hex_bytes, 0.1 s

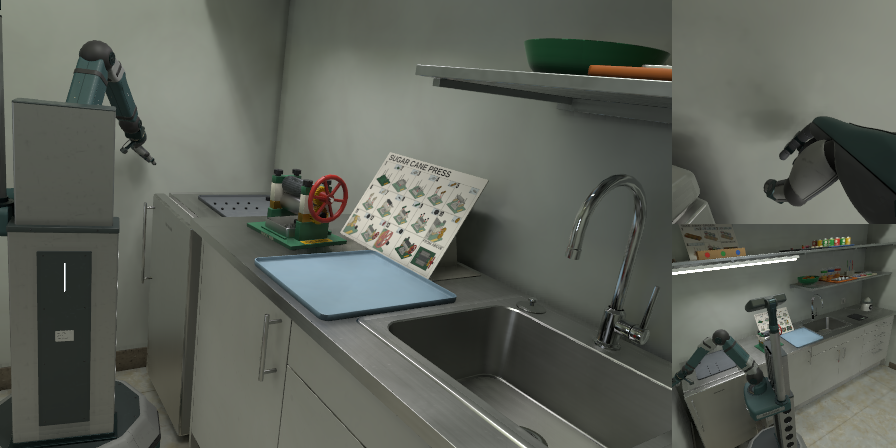R -704 402 2225, 52 73 44, -65 0 76, 20, tips 15 23 124, 16 72 125, 7 44 73. Base. Camera 1371, 3 25 97, 99 -12 0

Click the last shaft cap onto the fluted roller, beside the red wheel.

74F7AB8DD84C805850E48800800800800800800800800800800800800
